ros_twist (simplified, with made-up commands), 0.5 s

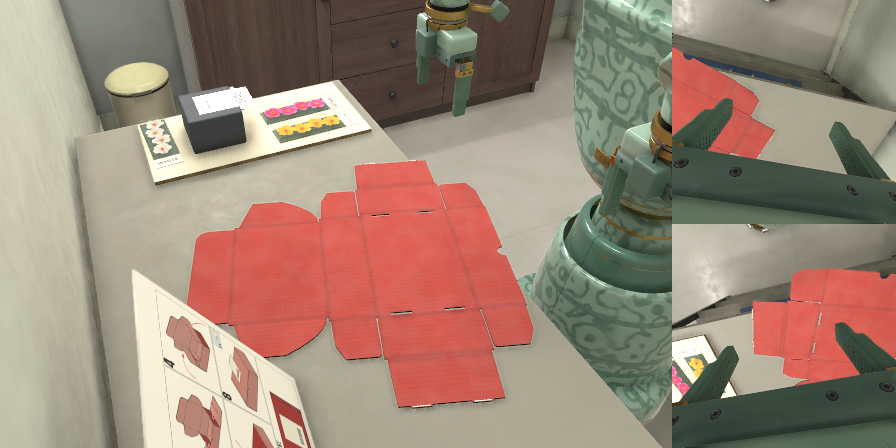R 460 -113 192, 0 0 -100, 0 100 0, 110. L 444 328 221, 0 0 -100, 0 100 0, 110. Base. Camera 960 680 703, -27 -71 -66, -92 38 -3

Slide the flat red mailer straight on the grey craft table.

right_twist: {linear: {x: 0.000, y: 0.000, z: 0.000}, angular: {x: 0.00, y: 0.00, z: 0.00}}
right_gripper: {position: 0.110}
left_twist: {linear: {x: 0.000, y: 0.000, z: 0.000}, angular: {x: 0.00, y: 0.00, z: 0.00}}
left_gripper: {position: 0.110}
cmd_vel: {linear: {x: -0.033, y: 0.038}, angular: {z: -0.035}}
